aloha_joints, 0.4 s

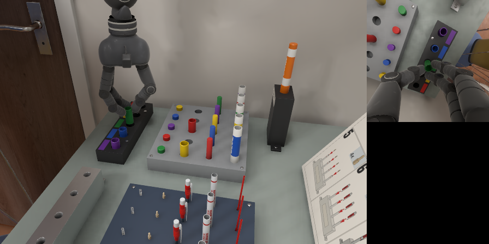R joints 120 11 -117 123 -58 17 14, 547 52 49, -4 -3 -100, -100 -9 4, 5, tips 0 -17 176, 15 16 178, -15 4 175. Torso joints 585. Camera 633 -598 418, 6 83 -55, 100 -8 -1
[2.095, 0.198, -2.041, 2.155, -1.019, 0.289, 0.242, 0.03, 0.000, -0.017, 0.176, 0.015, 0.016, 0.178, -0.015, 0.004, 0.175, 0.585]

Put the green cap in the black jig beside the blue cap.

[2.067, 0.191, -2.055, 2.150, -1.016, 0.257, 0.240, 0.00, 0.000, -0.012, 0.174, 0.015, 0.009, 0.175, -0.015, 0.004, 0.175, 0.585]
